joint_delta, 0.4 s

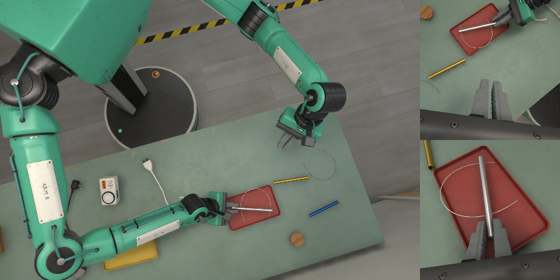R joints 73 52 -107 96 35 -26 -125, 677 -263 821, 62 29 -73, 43 -90 1, 11. L joints 64 7 -42 72 -112 98 -41, 692 -25 1052, -3 -47 -88, -100 0 3, 6. Torso joints 679. Camera 566 -242 1824, -9 16 -98, 87 49 0

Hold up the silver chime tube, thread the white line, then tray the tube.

R503500498499505501498521 L500500500501500501501526
